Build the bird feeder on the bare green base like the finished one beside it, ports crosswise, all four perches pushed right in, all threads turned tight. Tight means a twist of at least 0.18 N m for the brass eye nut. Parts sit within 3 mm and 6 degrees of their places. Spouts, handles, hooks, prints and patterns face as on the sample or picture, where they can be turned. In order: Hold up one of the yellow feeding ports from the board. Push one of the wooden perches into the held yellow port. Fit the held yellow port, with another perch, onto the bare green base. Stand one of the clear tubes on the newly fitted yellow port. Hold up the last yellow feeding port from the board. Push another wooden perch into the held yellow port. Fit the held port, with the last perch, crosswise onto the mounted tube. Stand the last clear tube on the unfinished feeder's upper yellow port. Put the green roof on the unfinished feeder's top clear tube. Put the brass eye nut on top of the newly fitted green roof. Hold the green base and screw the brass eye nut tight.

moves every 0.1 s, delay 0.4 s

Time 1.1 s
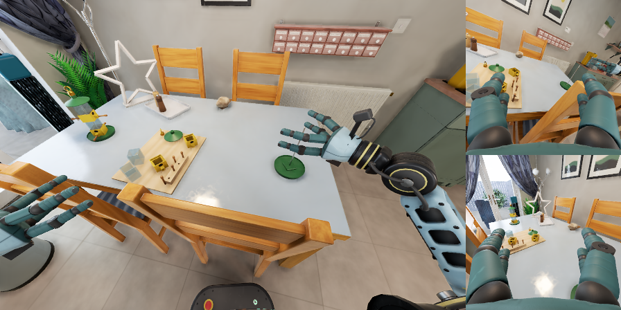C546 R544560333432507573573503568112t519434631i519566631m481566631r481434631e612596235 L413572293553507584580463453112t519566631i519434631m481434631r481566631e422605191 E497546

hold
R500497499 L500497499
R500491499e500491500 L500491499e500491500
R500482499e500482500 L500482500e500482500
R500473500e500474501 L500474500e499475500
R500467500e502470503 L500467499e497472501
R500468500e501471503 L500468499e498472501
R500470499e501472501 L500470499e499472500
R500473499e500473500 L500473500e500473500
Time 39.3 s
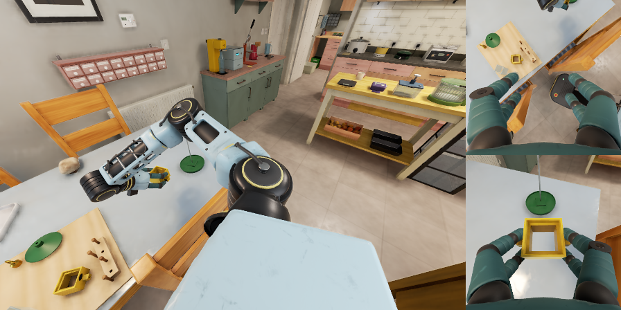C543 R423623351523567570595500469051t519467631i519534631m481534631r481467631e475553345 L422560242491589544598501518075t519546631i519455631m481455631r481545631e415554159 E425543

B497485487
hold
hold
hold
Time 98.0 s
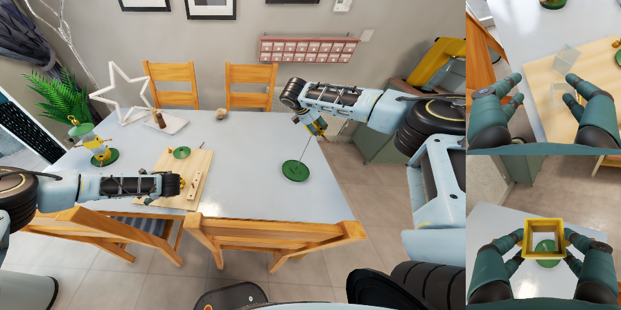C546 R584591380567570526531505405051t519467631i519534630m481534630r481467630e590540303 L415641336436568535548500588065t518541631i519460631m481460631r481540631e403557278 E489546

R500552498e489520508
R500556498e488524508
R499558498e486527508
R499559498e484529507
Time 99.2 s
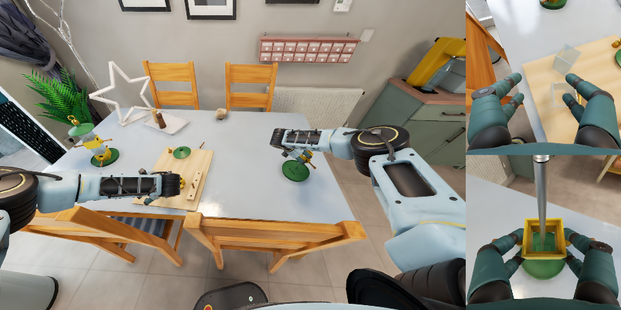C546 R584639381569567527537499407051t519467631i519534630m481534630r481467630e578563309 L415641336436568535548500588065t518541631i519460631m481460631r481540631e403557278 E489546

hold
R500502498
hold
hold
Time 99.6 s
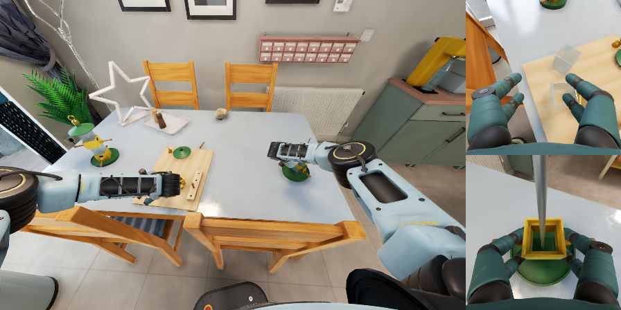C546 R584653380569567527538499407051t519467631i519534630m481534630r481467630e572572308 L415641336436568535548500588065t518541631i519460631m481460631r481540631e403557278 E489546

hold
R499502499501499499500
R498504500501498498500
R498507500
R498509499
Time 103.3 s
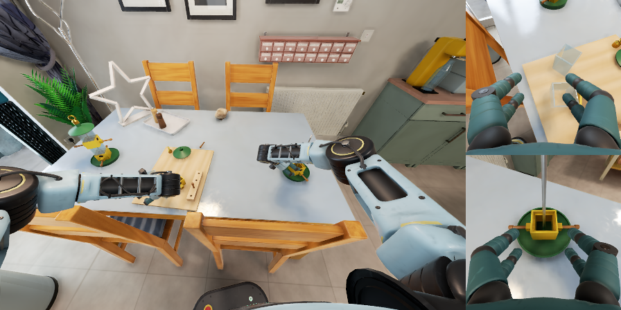C546 R572648376569566530540500408072t519456631i519544631m481544631r481456631e571566310 L415641336436568535548500588065t518541631i519460631m481460631r481540631e403557278 E489546

R498496498 L502495499501499499500
R495492495 L505488498502498498500
R496484491 L507479496505494496500
R500476484 L509473492509487492500
R511469479 L509470489513481489500
R524466474 L508470487516476486500
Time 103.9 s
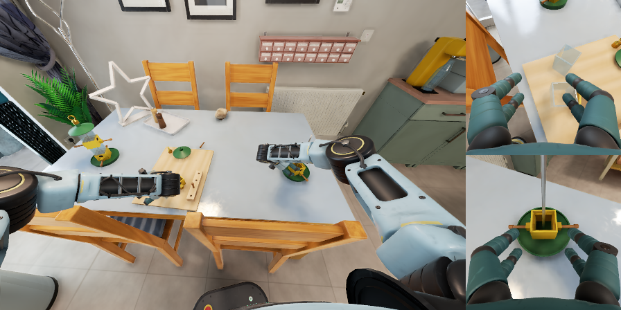C546 R571647375569566529540499408072t519456631i519544631m481544631r481456631e571566310 L416640336436569535547499588065t518541631i519460631m481460631r481540631e403556278 E489546

R533466473 L507473487518473484500
R535470474 L506477486519471483500
R531474478 L505480487519470483500
R523480483 L504482487519470484500
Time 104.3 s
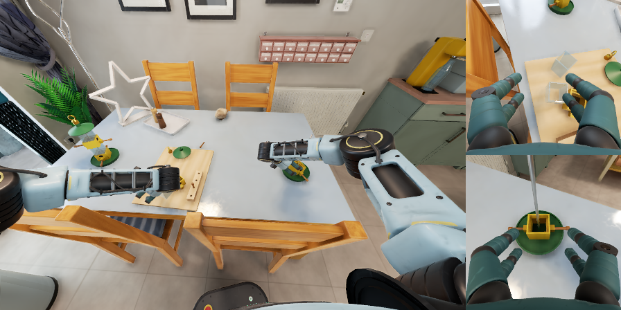C546 R573639370569566530540500408072t519456631i519544631m481544631r481456631e580559308 L419631333438571533530483594065t518541631i519460631m481460631r481540631e400553275 E489546

R515485488 L503483488519470484500
L503483488518470484500
L503484489518470484500
L503485490517469484500
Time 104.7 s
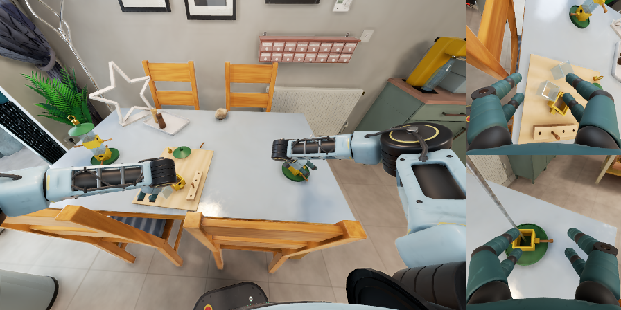C546 R583630363569566530540500408072t519456631i519544631m481544631r481456631e593552303 L420624329442576529494460592065t518541631i519460631m481460631r481540631e395553272 E489546

L504485491517469484500e491498491
L504486491517469484500
L504485491517468484500
L504486492516468484500
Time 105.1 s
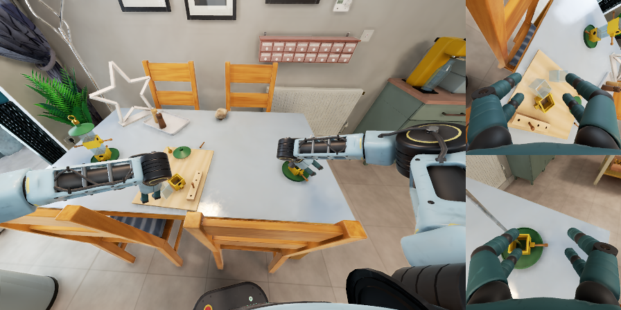C546 R585628361569566529540500408072t519456631i519544631m481544631r481456631e596551301 L422619326447581526456448573065t518541631i519460631m481460631r481540631e391553268 E489546

L505486493515468483500
L505486494515468483500
L505485495515468484500
L505485496514467484500
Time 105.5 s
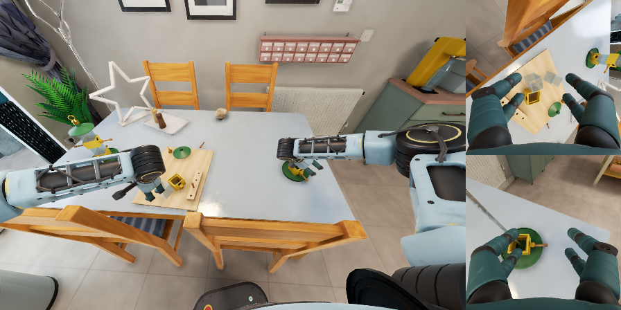C546 R585628361569566529539499408072t519456631i519544631m481544631r481456631e596551301 L424614323454586524423448537065t518541631i519460631m481460631r481540631e389553265 E489546

L505485497513467484500
L506485498513467483500
L506485498513467483500
L506485499512467483500e496497495
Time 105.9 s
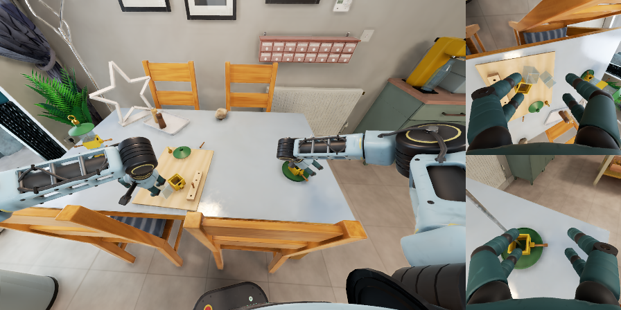C546 R585628361569566529539499408072t519456631i519544631m481544631r481456631e596551301 L425610322461589523409459503065t518541631i519460631m481460631r481540631e387554262 E489546

Re498499502 L506485500511467483500e496496495
L507484501511467483500e497497496
L508483502510467483500e498501497
L507484502509467482500e498500497
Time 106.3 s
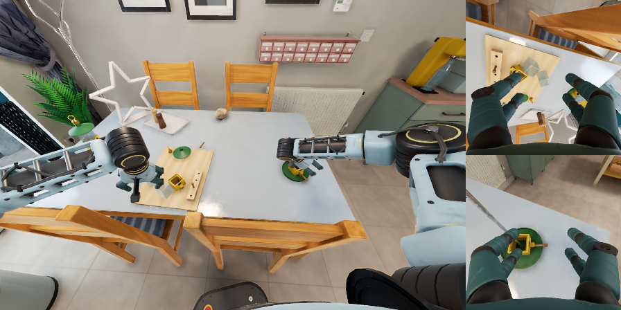C546 R585628361569566529539499408072t519456631i519544631m481544631r481456631e596551301 L428605322470592523409480463065t518541631i519460631m481460631r481540631e385554260 E489546

L507483503509466482500e498500497
L507483504508466482500
L508481505507466481500
L509481505507467481500
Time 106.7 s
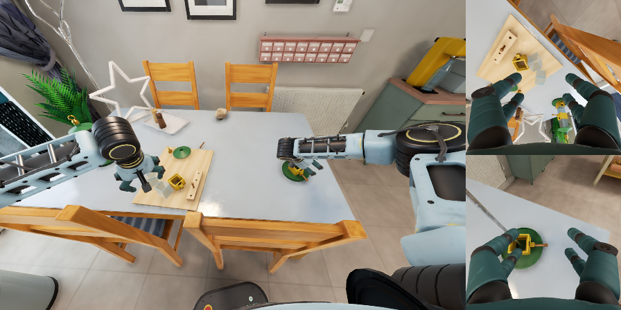C546 R585628361569566529539499408072t519456631i519544631m481544631r481456631e595551301 L430600323479595524428502431065t518541631i519460631m481460631r481540631e384554259 E489546

L509481506506467481500
L509480507505467481500
L509479508504467480500
L510478508504467480500
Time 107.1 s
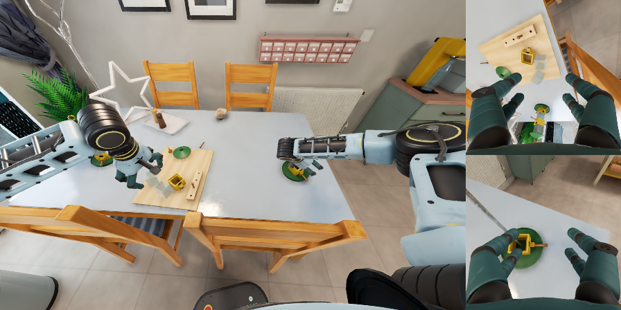C546 R585628361569566529539499408072t519456631i519544631m481544631r481456631e596551301 L433594324489596526461520410065t518541631i519460631m481460631r481540631e384554258 E489546

L510478509503467480500
L510477509502467479500
L510475509501467479500
L511473510501468479500e503494505
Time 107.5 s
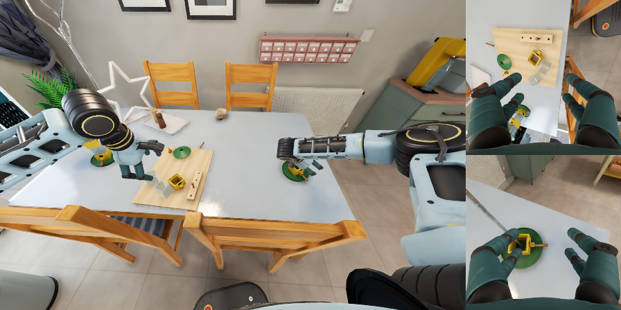C546 R585628361569566529539499408072t519456631i519544631m481544631r481456631e596551301 L436587327500596529502529404065t518541631i519460631m481460631r481540631e384554258 E489546

L513471510500468478500
L514468511499469478500
L515465510498470478500
L516462509498473480500
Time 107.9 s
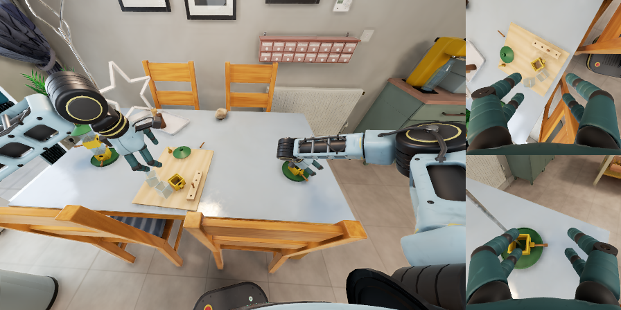C546 R585628361569566529539499408072t519456631i519544631m481544631r481456631e596551301 L440579331510594533544525414065t518541631i519460631m481460631r481540631e385553260 E489546

L515463507498478484500
L514466505498485489500
L510475502499492494500
L506485500
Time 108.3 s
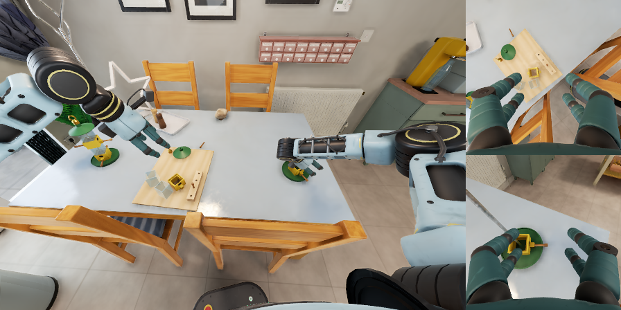C546 R585628361569566529539499408072t519456631i519544631m481544631r481456631e596551301 L445569335521591536574509434065t518541631i519460631m481460631r481540631e387551263 E489546

hold
hold
hold
hold
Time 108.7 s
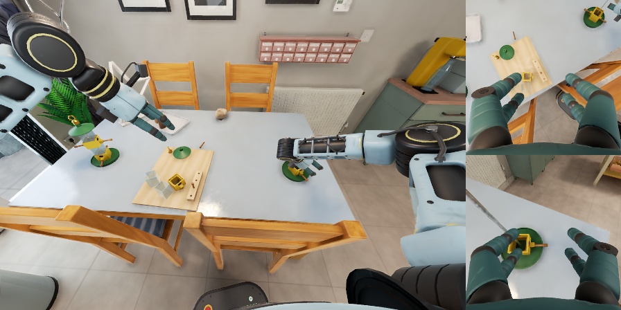C546 R585628361569566529539499408072t519456631i519544631m481544631r481456631e595551301 L449560336525589538583500444065t518541631i519460631m481460631r481540631e390548266 E489546

B500501504
B500504515
B500508532
L497500498500500499500 B500511547
B499514559
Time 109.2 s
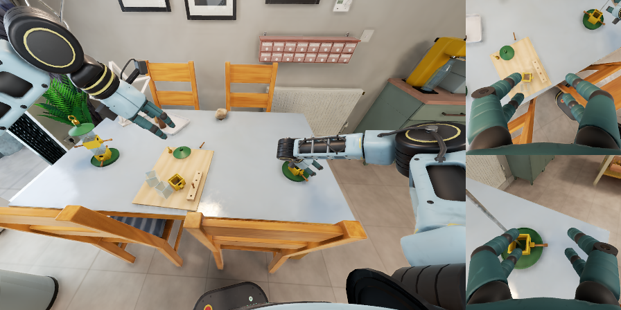C546 R585628361569566529539499408072t519456631i519544631m481544631r481456631e595551301 L449559336525589538583500444065t518541631i519460631m481460631r481540631e390547266 E489546

B499516566
B499516569
B499515566
B499514560
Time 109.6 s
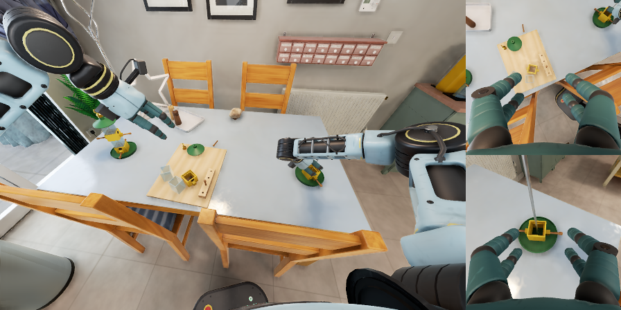C546 R585628361569566529540499408072t519456631i519544631m481544631r481456631e595551301 L449559336525589538583500444065t518541631i519460631m481460631r481540631e389547265 E489546

B499512549
B500509535
B500504518
B502504508
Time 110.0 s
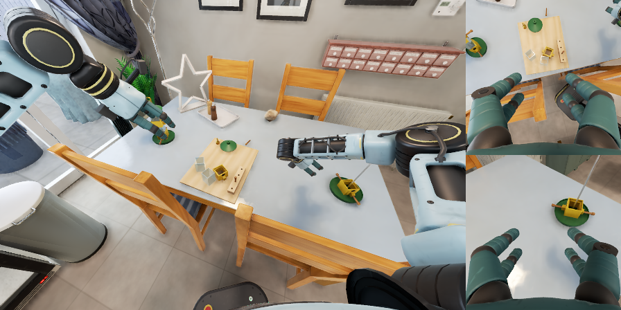C546 R586628361570566529539499408072t519456631i519544631m481544631r481456631e596551301 L449559336526589538583500444065t518541631i519460631m481460631r481540631e390547266 E489546

B509509511
B518519522
B525529534
R492498501 B531538544
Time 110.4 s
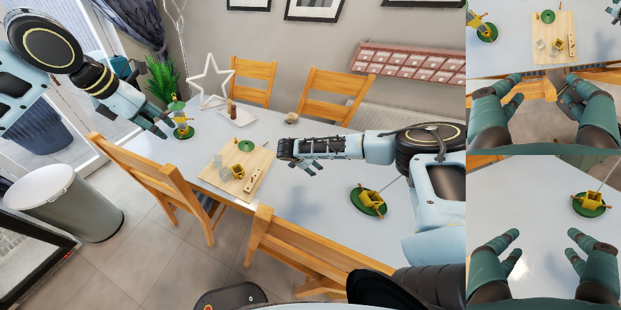C546 R586628361570566529539499408072t519456631i519544631m481544631r481456631e596551302 L449559336526589538583500444065t518541631i519460631m481460631r481540631e390548266 E489546

B536544552
B540547556
B541549557
B539548556
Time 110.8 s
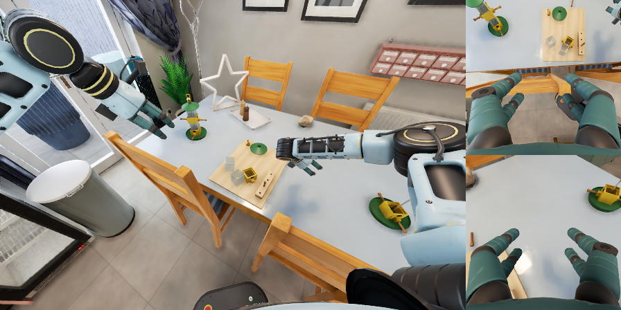C546 R584629362569566529540499408072t519456631i519544631m481544631r481456631e593551302 L448559337525589538583500444065t518541631i519460631m481460631r481540631e388548266 E489546

B536545553
B533540547
B528533539
B521524529
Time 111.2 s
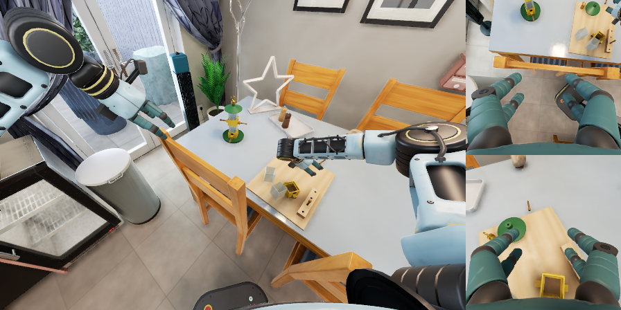C546 R586629361569566529539499408072t519456631i519544631m481544631r481456631e600551297 L449560336525589537583500444065t518541631i519460631m481460631r481540631e394547266 E489546

B512514517
hold
hold
hold
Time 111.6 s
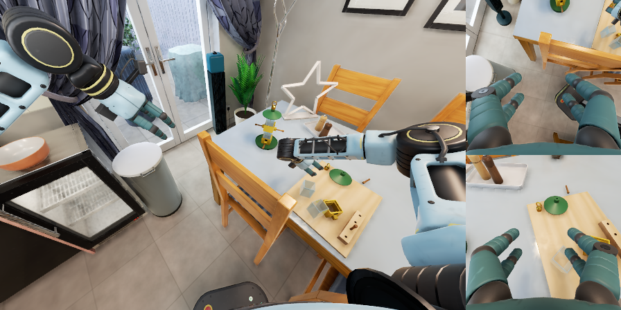C546 R586628360570565529539499408072t519456631i519544631m481544631r481456631e598551300 L450560336526589538583499444065t518541631i519460631m481460631r481540631e392547265 E489546

hold
hold
hold
hold
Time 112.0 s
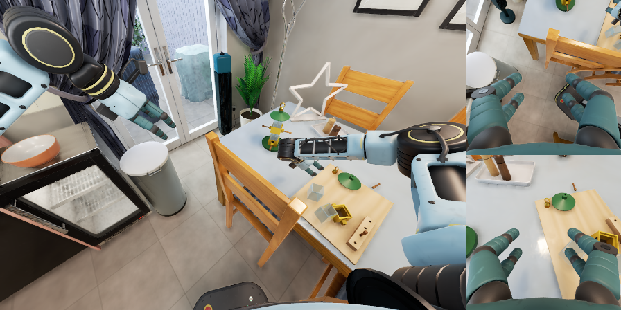C546 R585628361569566529539500408072t519456631i519544631m481544631r481456631e595551301 L449559336525589538583500444065t518541631i519460631m481460631r481540631e389547266 E489546

hold
hold
hold
hold
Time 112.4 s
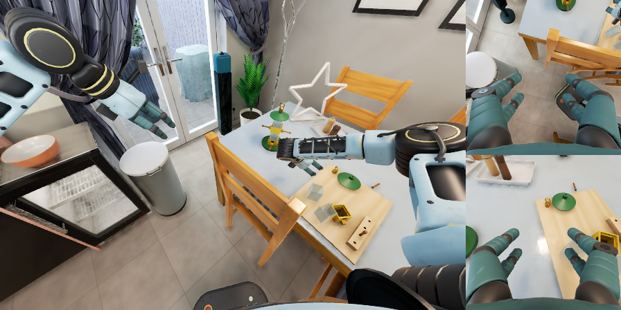C546 R586628361569566529539499408072t519456631i519544631m481544631r481456631e596551301 L449560336526589538583500444065t518541631i519460631m481460631r481540631e390547266 E489546

hold
E490499
E468497
E437495
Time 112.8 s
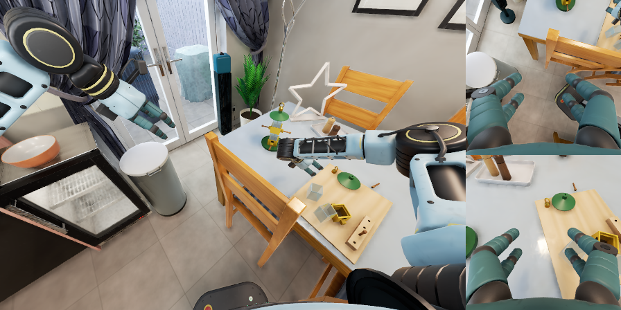C546 R585628361569566529539499408072t519456631i519544631m481544631r481456631e595551301 L449559336525589538583500444065t518541631i519460631m481460631r481540631e390548266 E489546

E405492
E377490
E358488
E349488
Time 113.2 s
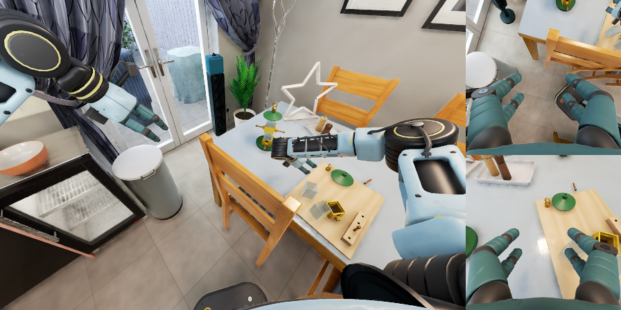C545 R570628370566566537549499413072t519456631i519544631m481544631r481456631e587551311 L437560330521589540589500454065t518541631i519460631m481460631r481540631e386548253 E482545

E351488
E363489
E386490
E417493
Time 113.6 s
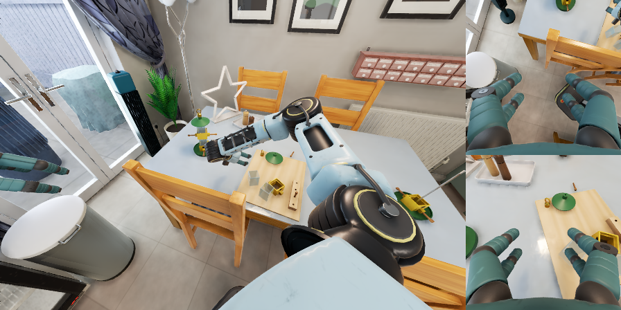C543 R484630384536566566588499453072t519456631i519544631m481544631r481456631e529552344 L393561279496589545600500509065t518541631i519460631m481460631r481540631e391549188 E450543

E452496
hold
hold
hold
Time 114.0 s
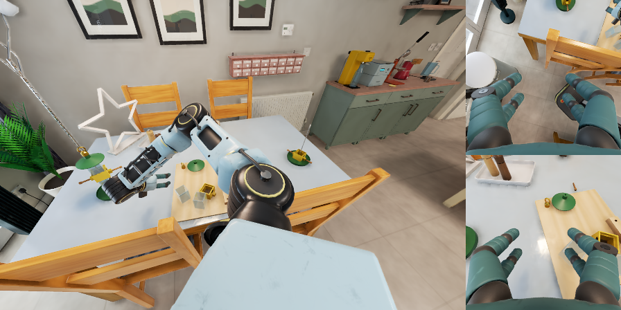C540 R407631354497566575600499504072t519456631i519544631m481544631r481456631e466553342 L382562218474589537582500558065t518541631i519460631m481460631r481540631e426550137 E420540

hold
hold
hold
R506502499500502500500t500501500i500498500m500499500
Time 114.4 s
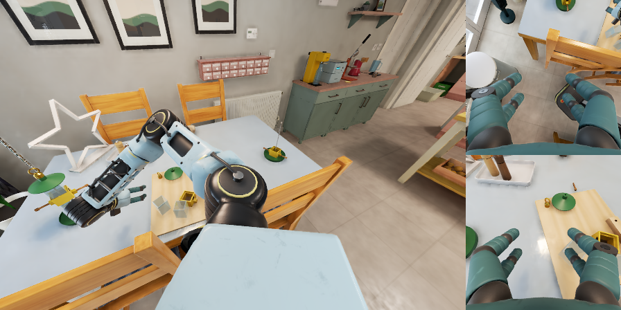C540 R397631346491566575599499512072t519456631i519544631m481544631r481456631e458554339 L383562209471589535577500564065t518541631i519460631m481460631r481540631e433550132 E415540

R510505498500506500500t500507500i500489500m500490500r500509500
R515508497500512500500t500503500i500497500m500497500r500503500
R517509496499518501500t500509500i500488500m500488500r500512500
R517508495499523501500t500499500i500503500m500502500r500499500
R517508495499526501500i500503500
R515507495499527500500
R515507496499527500500
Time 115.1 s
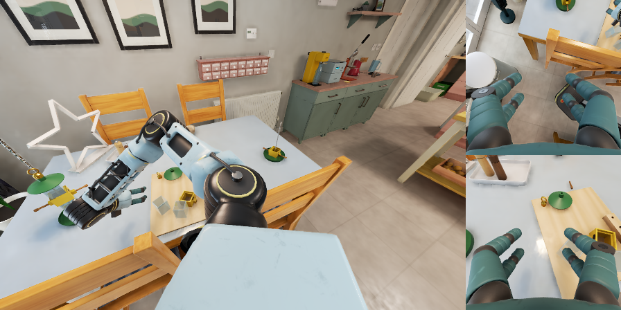C540 R400633346497566575600499504062t519460631i519538631m481539631r481460631e457555338 L383562209471589535577500564065t518541631i519460631m481460631r481540631e433550132 E415540

R514508497499526500500
R513509498499525501500
R512510499499524501500
R512512500499522501500
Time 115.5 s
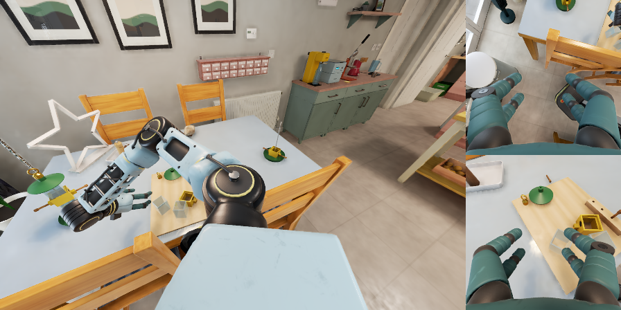C540 R406635345518567572597500476064t519460631i519540631m481540631r481460631e454559335 L383562209471589535577500564065t518541631i519460631m481460631r481540631e433550132 E415540

R511513501499517500500
R509514502499512500500
R506510502
hold
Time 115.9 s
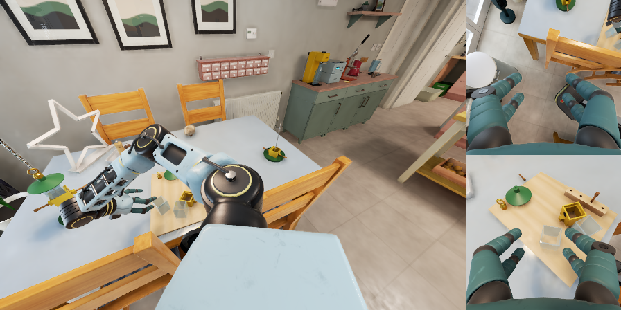C540 R410639344537568564586501449064t519460631i519540631m481540631r481460631e452563333 L383562209471589535577500564065t518541631i519460631m481460631r481540631e433550132 E415540

R502502500500501500500
hold
hold
hold
